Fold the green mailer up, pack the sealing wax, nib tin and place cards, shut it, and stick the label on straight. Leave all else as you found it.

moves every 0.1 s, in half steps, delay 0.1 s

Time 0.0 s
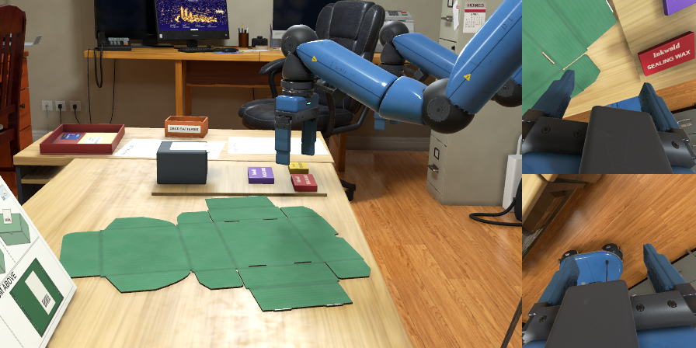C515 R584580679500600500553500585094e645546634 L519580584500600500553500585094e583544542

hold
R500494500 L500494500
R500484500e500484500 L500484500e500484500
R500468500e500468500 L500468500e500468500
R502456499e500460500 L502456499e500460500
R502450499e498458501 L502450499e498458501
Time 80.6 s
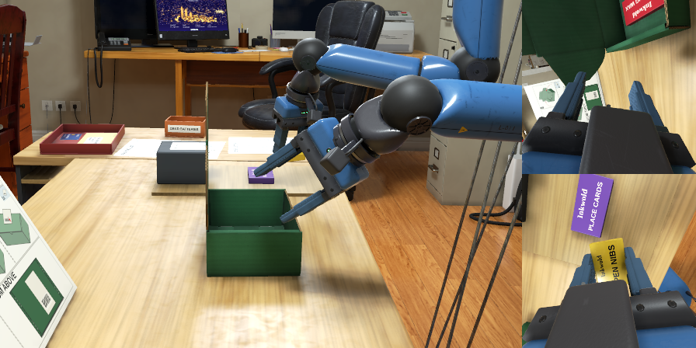C515 R515583604483594530587500550044e604532577 L505567475428562531551578465064e625529476

R478488379497458500500
R476488378498458501500
R476488378498458501500
R476488378499460498500
R476490378499460498500
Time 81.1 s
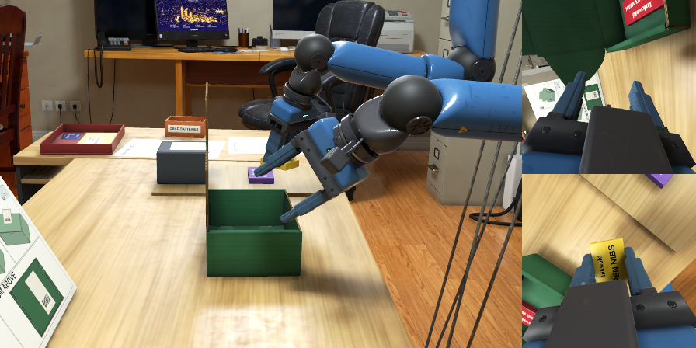C515 R509579572472594522562500579044e603532579 L505567475428562531551578465064e625529476

R476492378499458498500
R476494378497458500500
R478496376497460500500
R478498376500460500500
R478498376500460500500
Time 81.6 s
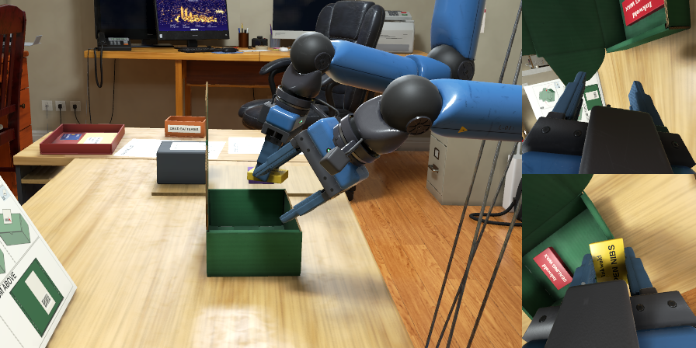C515 R502578538467594510528500596044e591532574 L505567475428562531551578465064e625529476

R478500376499460498500
R479502375497460500500
R482526397498466501500
R485568437500480500500
R491590471499490498500
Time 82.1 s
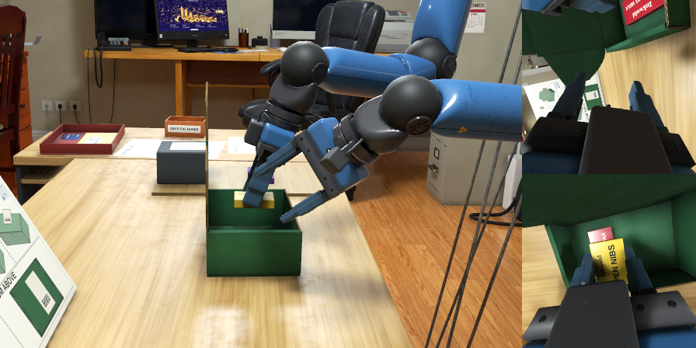C515 R497582508466594499495499600044e578528562 L505567474428562531551578465064e625529476

R495584491
R499558498
R501526502
hold
hold
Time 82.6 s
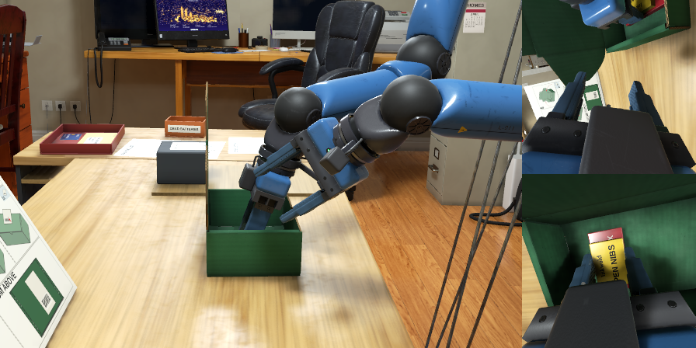C515 R495598506466594497492500600044e575527559 L505567475428562531551578465064e625529476

R500500500500500500532
hold
hold
hold
hold
hold
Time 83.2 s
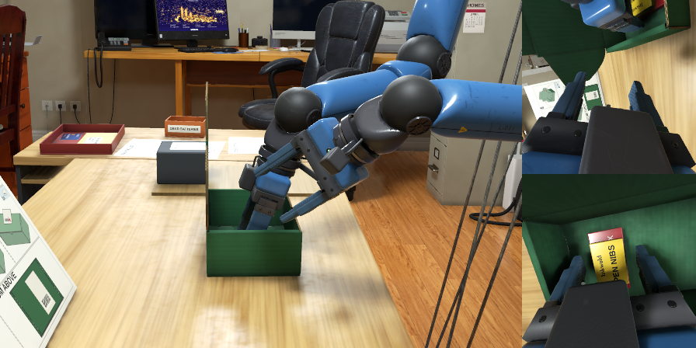C515 R495598506466594497492500600076e575527559 L505567475428562531551578465064e625529476

R502492499
R507450499
R514410507
R512408532501504502500
R507430560501510504500
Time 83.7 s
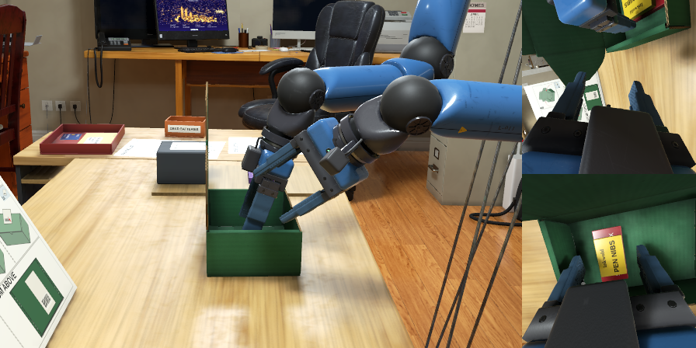C515 R497587506466594497492500600076e577528561 L505567475428562531551578465064e625529476

R498462589501516504500
R490488611501518504500
R488500621503520503500
R488502621504520505500
R487504620502520506500
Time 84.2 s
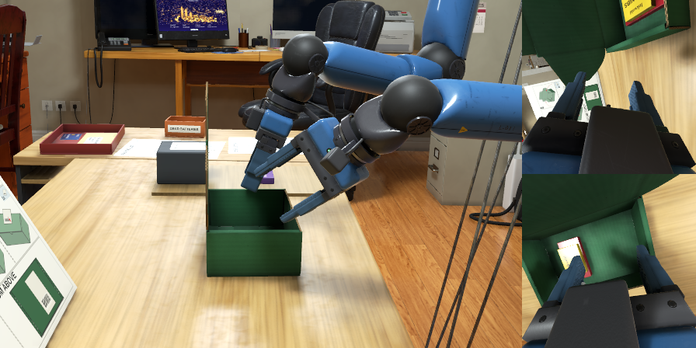C515 R496578531463593503506500600076e586531571 L505567475428562531551578465064e625529476

R490506620502522506500
R490508620502522506500
R490510620502520506500
R490514620502520506500
R490516620502520506500
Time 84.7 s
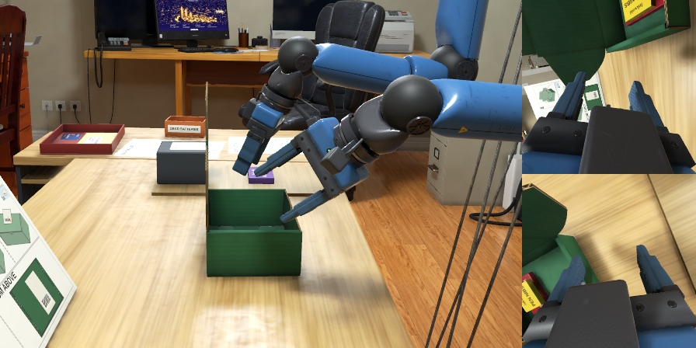C515 R493579564460591511525499597076e594532577 L505567475428562531551578465064e625529476

R487516620502520506500
R490516620502520506500
R490516620505522506500
R490516620505522506500
R489514618502520506500
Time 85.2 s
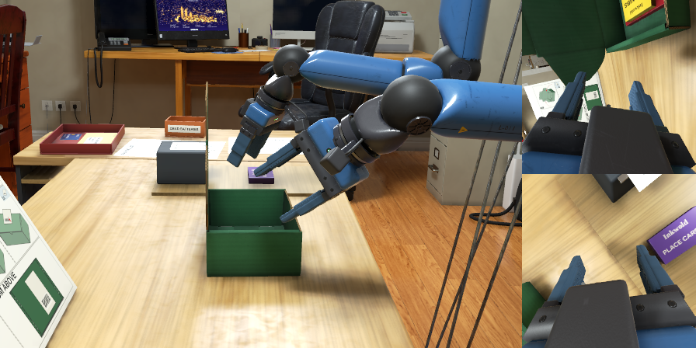C515 R490584597458588521543500590076e595532578 L505567475428562531551578465064e625529476

R490514611502518506500
R494508569503512503500
R500504524
R500500503
hold
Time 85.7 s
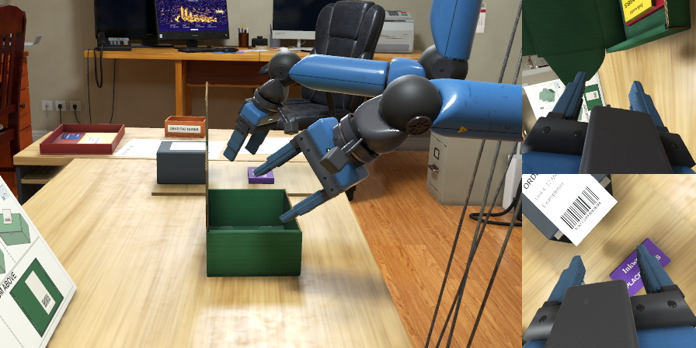C515 R489587619458587527554500584076e590531580 L505567475428562531551578465064e625529476

hold
hold
R507500505496522498500
R518502508492544497500
R522502507492550494500
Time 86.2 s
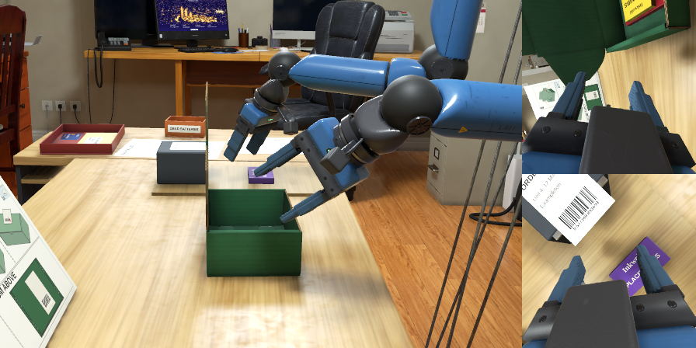C515 R489587619460587529560501580076e589531580 L505567475428562531551578465064e625529476

R524502506492550494500
R522502504492552497500
R522502504490552495500
R524502506492550494500
R522506507492550494500
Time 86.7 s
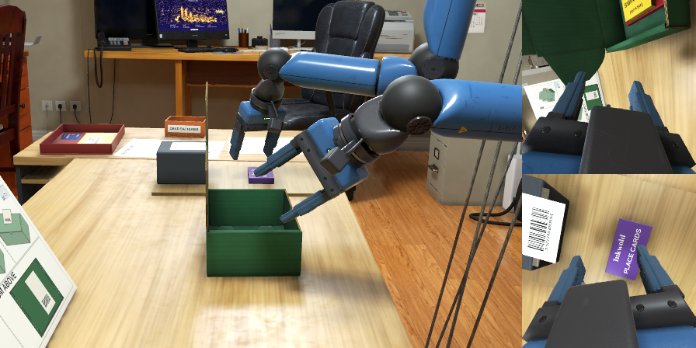C515 R495588620481591536591503542076e585531581 L505567475428562531551578465064e625529476

R519520510492546494500
R517536514493540495500
R510552521496524498500
R503558521
R500538513
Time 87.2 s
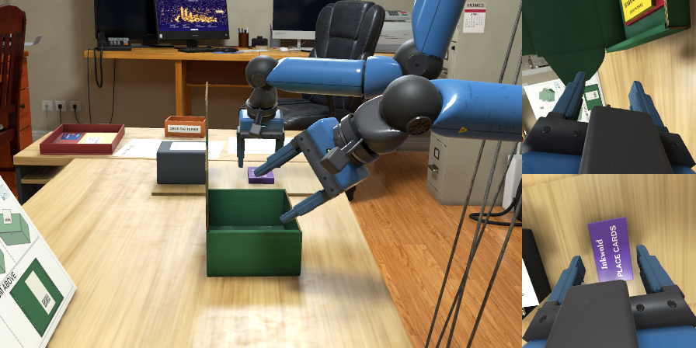C515 R500595624498594534600500505076e578529583 L505567475428562531551578465064e625529476

hold
hold
hold
R500500500
hold
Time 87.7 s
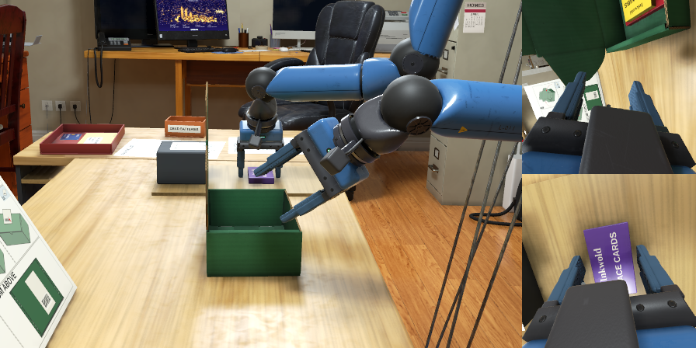C515 R500600626498594534600500505076e577529584 L505567475428562531551578465064e625529476

R500500500500500500469
R500498500
hold
hold
hold
hold
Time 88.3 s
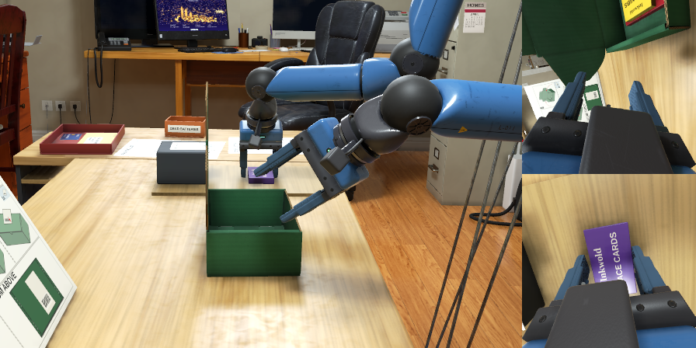C515 R500600626498594534600500505058e577529584 L505567475428562531551578465064e625529476

hold
hold
R500474497500498500500
R498428491500494500500
R498418470500482500500
R498448443500466500500
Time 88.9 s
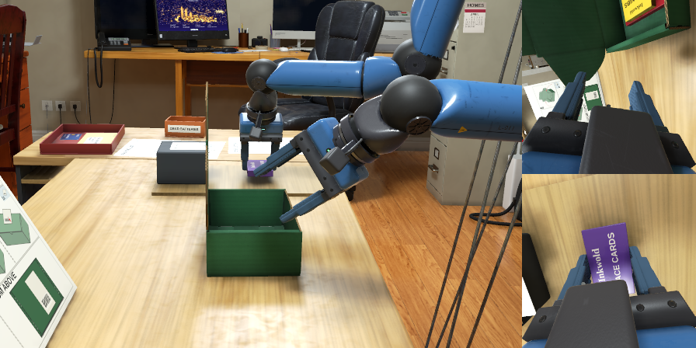C515 R500593625497594534600500507057e578530583 L505567475428562531551578465064e625529476

R497474423502456499500
R493484416500452500500
R493486416499450498500
R495486417499450498500
R495486417500450500500
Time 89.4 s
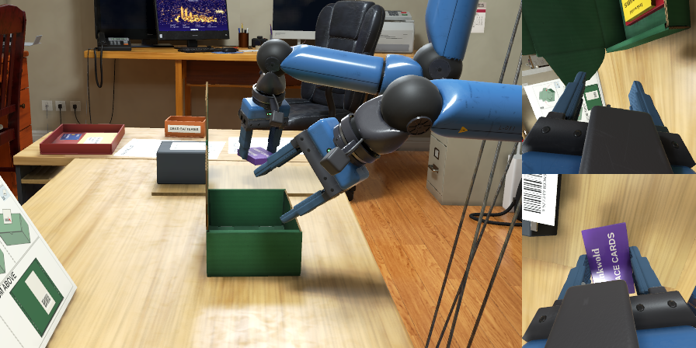C515 R499584605484594531589500546057e587531579 L505567475428562531551578465064e625529476

R496486416498452501500
R494486413498452501500
R495486409500450500500
R494488402499450498500
R495490396499452498500
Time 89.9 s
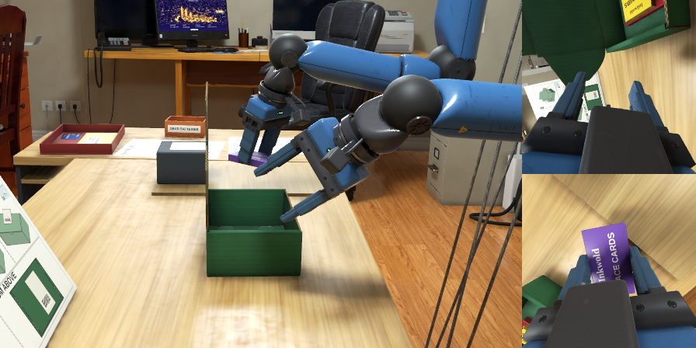C515 R497580581472594520558500581057e593532577 L505567475428562531551578465064e625529476

R495490390498454501500
R496492385498454501500
R496496382499456498500
R496498382499460498500
R496506385497464500500
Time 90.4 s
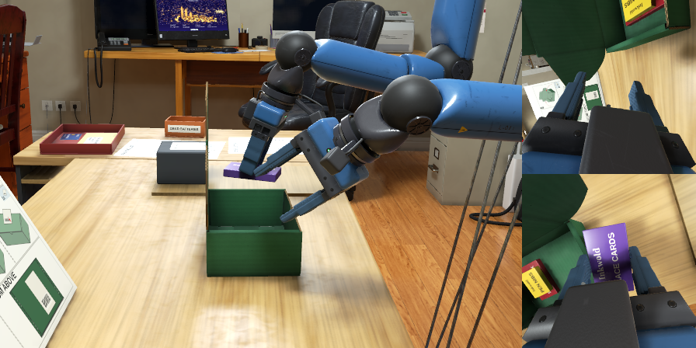C515 R496578551466594506517499598057e590531575 L505567475428562531551578465064e625529476

R495520393498466501500
R496546422500476500500
R496582464
R496596493497498500500
R496584501
